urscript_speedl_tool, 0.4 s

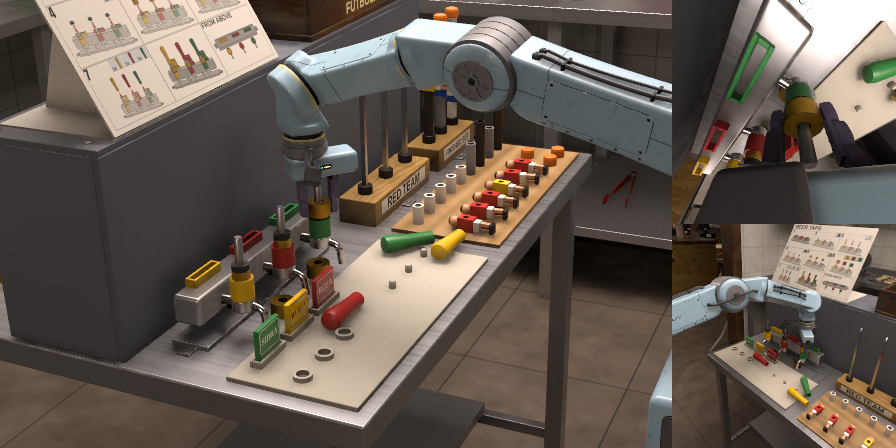R -69 635 1560, 0 100 0, 93 0 36, 36. Base. Camera 741, -2 39 92, 100 4 0

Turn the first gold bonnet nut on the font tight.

speedl(in_tool([0.001, 0.000, 0.000, 0.00, 0.00, 0.01]), a=5)
rq_move(3)
set_base([0.000, 0.000, 0.000])
